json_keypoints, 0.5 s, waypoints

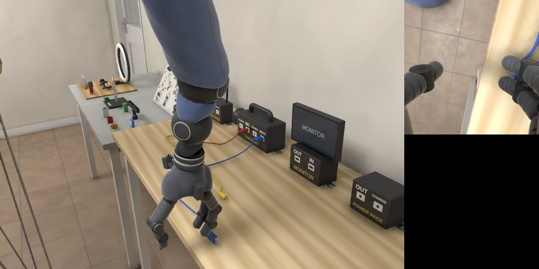R 166 -649 54, -1 15 -99, 89 -45 -8, 75, tips 0 -49 177, 15 48 178, -15 49 178. Base. Camera -353 -1015 558, 79 46 -40, 48 -87 -5
{"arm": {"points": [167.2, -667.0, 172.3, 123.3, -627.3, 57.5, 208.3, -670.0, 49.9], "thumb": [0.0, -49.3, 177.0], "index": [15.2, 48.3, 177.6], "middle": [-15.2, 48.8, 177.7]}, "base": [0.0, 0.0, 0.000]}

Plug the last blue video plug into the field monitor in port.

{"arm": {"points": [167.6, -667.8, 157.5, 123.6, -627.9, 42.8, 208.4, -670.6, 35.0], "thumb": [0.0, -49.3, 176.9], "index": [15.2, 48.4, 177.7], "middle": [-15.2, 48.8, 177.8]}, "base": [-0.3, 0.2, -0.001]}
